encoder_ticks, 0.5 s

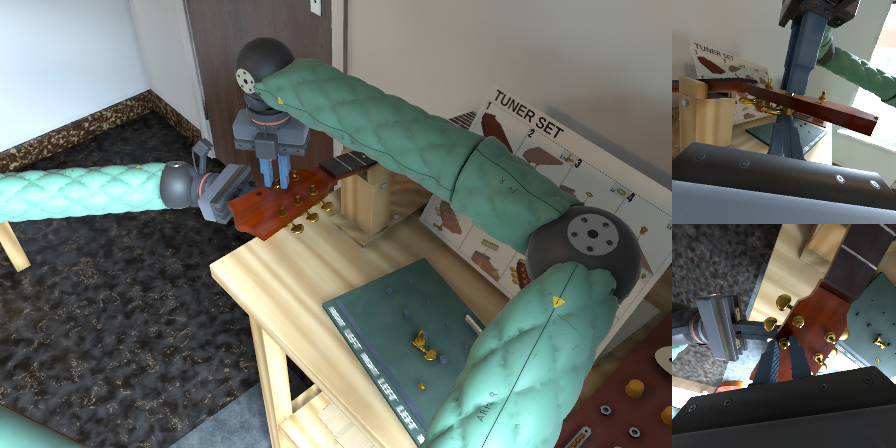R joints 105 13 -90 91 -76 93 -118, 730 160 1026, 0 0 -100, 30 -95 0, 16. L joints 80 63 -91 109 16 43 -114, 730 170 973, 7 -98 17, -100 -7 0, 0. Torso joints 516. Base. Camera 73 -295 1719, 62 33 -71, 46 -89 -1
3240,2192,1024,3085,1185,3104,700,16,2960,2764,1008,3292,2231,2537,754,0,516,0,0,2048

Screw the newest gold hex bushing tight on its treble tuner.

3241,2191,1022,3083,1187,3104,721,0,2953,2764,1014,3292,2241,2541,746,0,517,0,0,2048
